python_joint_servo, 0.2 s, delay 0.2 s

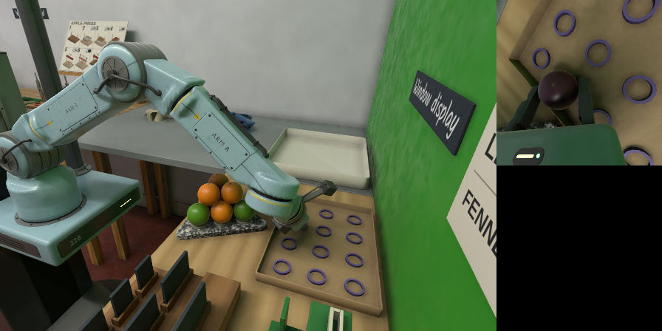R joints -2 54 -5 76 -105 -57 -76, 733 106 24, 27 59 -76, 79 -58 -18, 58. Torso joints 474. Base. Camera 773 -408 426, -29 85 -45, 94 33 2
arm.servo_j([-0.035, 0.947, -0.085, 1.335, -1.840, -0.986, -1.333])
arm.gripper.move(0.058)
torso.move(0.474)
base.move(0.000, 0.000, 0.000)

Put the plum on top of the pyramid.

arm.servo_j([-0.035, 0.944, -0.085, 1.338, -1.840, -0.985, -1.334])
arm.gripper.move(0.051)
